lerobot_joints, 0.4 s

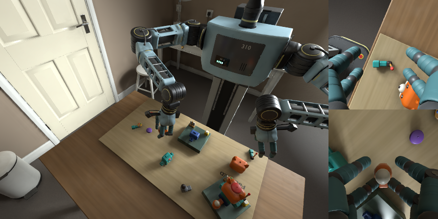R joints 94 32 -107 102 -100 79 23, 482 -125 95, 13 -13 -98, -67 -75 1, 34, tips 19 -25 131, 19 25 131, -19 14 129, -19 -13 129. L joints 71 64 -86 136 -104 108 94, 301 265 102, -14 33 -93, 92 38 0, 64, tips 19 40 131, 19 -40 131, -19 -40 131, -19 40 131. Torso joints 673. Base. Camera 814 119 650, -58 -41 -71, -58 81 1
{"right_j1.pos": 94.0, "right_j2.pos": 32.5, "right_j3.pos": -106.6, "right_j4.pos": 101.7, "right_j5.pos": -99.9, "right_j6.pos": 79.5, "right_j7.pos": 22.7, "right_grip.pos": 30, "right_thumb_x.pos": 18.6, "right_thumb_y.pos": -25.0, "right_thumb_z.pos": 131.0, "right_index_x.pos": 18.6, "right_index_y.pos": 24.8, "right_index_z.pos": 131.0, "right_middle_x.pos": -18.6, "right_middle_y.pos": 13.6, "right_middle_z.pos": 129.0, "right_ring_x.pos": -18.6, "right_ring_y.pos": -13.3, "right_ring_z.pos": 129.0, "left_j1.pos": 70.6, "left_j2.pos": 64.2, "left_j3.pos": -86.2, "left_j4.pos": 135.8, "left_j5.pos": -104.2, "left_j6.pos": 107.5, "left_j7.pos": 94.3, "left_grip.pos": 57, "left_thumb_x.pos": 18.6, "left_thumb_y.pos": 40.2, "left_thumb_z.pos": 130.8, "left_index_x.pos": 18.6, "left_index_y.pos": -40.0, "left_index_z.pos": 131.1, "left_middle_x.pos": -18.6, "left_middle_y.pos": -40.3, "left_middle_z.pos": 130.6, "left_ring_x.pos": -18.6, "left_ring_y.pos": 40.2, "left_ring_z.pos": 130.8, "t1.pos": 673.4, "forward.pos": 0.0, "left.pos": 0.0, "turn_left.pos": 0.0}

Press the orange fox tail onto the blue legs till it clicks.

{"right_j1.pos": 93.0, "right_j2.pos": 21.6, "right_j3.pos": -105.5, "right_j4.pos": 105.9, "right_j5.pos": -103.0, "right_j6.pos": 74.9, "right_j7.pos": -1.1, "right_grip.pos": 30, "right_thumb_x.pos": 18.6, "right_thumb_y.pos": -25.2, "right_thumb_z.pos": 131.0, "right_index_x.pos": 18.6, "right_index_y.pos": 25.1, "right_index_z.pos": 131.1, "right_middle_x.pos": -18.6, "right_middle_y.pos": -1.7, "right_middle_z.pos": 122.1, "right_ring_x.pos": -18.6, "right_ring_y.pos": 1.9, "right_ring_z.pos": 122.1, "left_j1.pos": 70.5, "left_j2.pos": 64.2, "left_j3.pos": -86.3, "left_j4.pos": 135.7, "left_j5.pos": -104.4, "left_j6.pos": 107.4, "left_j7.pos": 94.3, "left_grip.pos": 58, "left_thumb_x.pos": 18.6, "left_thumb_y.pos": 40.4, "left_thumb_z.pos": 130.8, "left_index_x.pos": 18.6, "left_index_y.pos": -40.9, "left_index_z.pos": 131.0, "left_middle_x.pos": -18.6, "left_middle_y.pos": -40.7, "left_middle_z.pos": 130.6, "left_ring_x.pos": -18.6, "left_ring_y.pos": 40.1, "left_ring_z.pos": 130.7, "t1.pos": 674.3, "forward.pos": -0.1, "left.pos": 0.0, "turn_left.pos": 0.0}
